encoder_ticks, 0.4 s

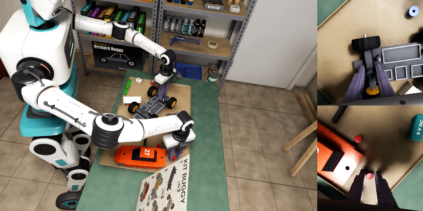R joints 86 42 -106 65 -85 72 -82, 567 -341 23, 0 0 -100, 97 25 0, 27. L joints 79 3 -86 50 -101 86 1, 574 35 49, 0 0 -100, -72 -69 0, 26. Torso joints 388. Base. Camera 334 -836 901, 17 67 -72, 98 -15 9
3031,2520,841,2784,1086,2867,1119,27,2947,2085,1069,2618,903,3022,2055,26,388,0,0,2048

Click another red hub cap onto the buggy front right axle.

3026,2521,840,2785,1082,2859,1121,0,2945,2086,1068,2620,901,3019,2056,0,388,0,0,2048
